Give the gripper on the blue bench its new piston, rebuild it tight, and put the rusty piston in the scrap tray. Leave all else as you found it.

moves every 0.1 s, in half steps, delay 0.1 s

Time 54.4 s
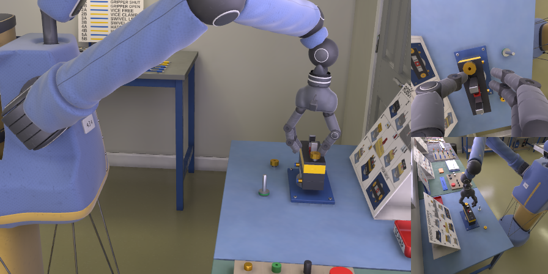C520 R572635600493600502407493537045t500466677i515533678m485533678e501524520

R497498440t500501500e483504460
R461498442t500497500e471502441
R441496475t500496501e472500451
R441496511e485500476
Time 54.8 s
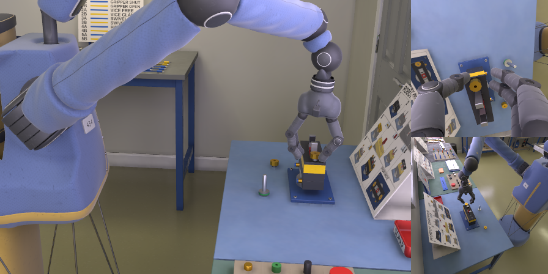C520 R568635588494600503407493537043t500467676i515533678m485533678e495523510

R471498527
R502498522t500499500
R522498514
R528498513
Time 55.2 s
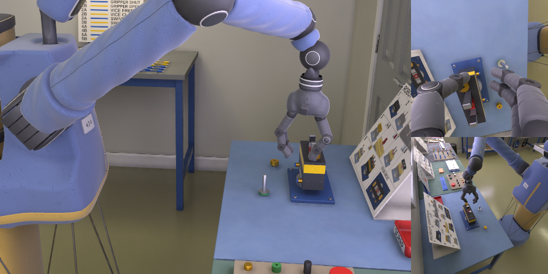C520 R566635591494600502408493538043t500467676i515533678m485533678e496523511

R523498522t500498500
R518496532
R508496537
R500498534t500507499
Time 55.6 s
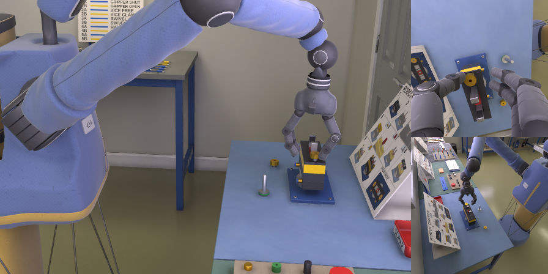C520 R570635594493600502408493538052t500458677i515533678m485533678e498524515

R502498532t500510499
R511496525t500513498
R522496496t500512498e509504511
R524498461t500509498e499504490
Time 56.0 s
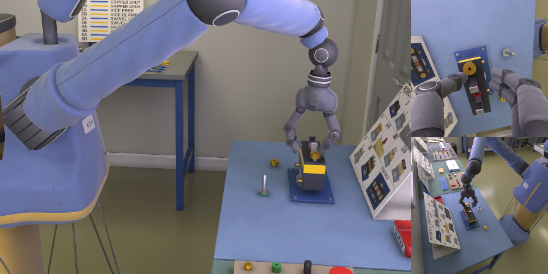C520 R573635599493600502407493537043t500468676i515533678m485533678e501524520

R497498440t500502500e483502460
R463498442t500497501e471502441
R441494475t500495501e472500451
R439496511e485500476
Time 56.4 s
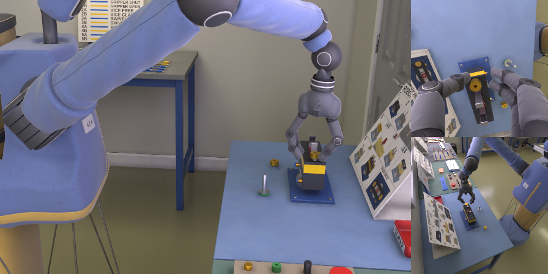C520 R568635588494600503407493537043t500468676i515533678m485533678e495523510

R469498526
R502498522
R522498514
R528498513
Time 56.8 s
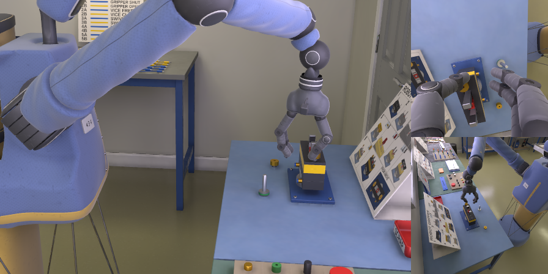C520 R566635591494600502408493538043t500467676i515533678m485533678e495523511

R525498521t500497501
R518498532
R508498537t500502500
R502498534t500507499
